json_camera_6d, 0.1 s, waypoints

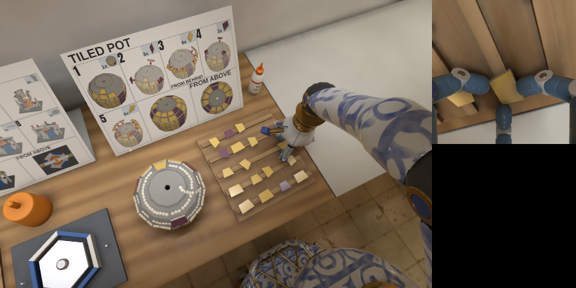R 212 6 773, -4 39 92, 42 -83 37, 30, tips 0 -25 133, 19 12 133, -18 10 132. Base. Camera 713, 5 -40 -91
{"arm": {"position": [0.212, 0.006, 0.773], "rotation": [-0.908, -0.398, 0.129, 0.416, -0.829, 0.374], "gripper": 0.030, "thumb": [0.000, -0.025, 0.133], "index": [0.019, 0.012, 0.133], "middle": [-0.018, 0.010, 0.132]}, "base": [0.000, 0.000, 0.000]}

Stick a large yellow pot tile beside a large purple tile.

{"arm": {"position": [0.198, 0.001, 0.742], "rotation": [-0.854, -0.503, 0.133, 0.509, -0.754, 0.415], "gripper": 0.015, "thumb": [0.000, -0.019, 0.130], "index": [0.012, 0.007, 0.129], "middle": [-0.013, 0.007, 0.130]}, "base": [0.000, 0.000, 0.000]}
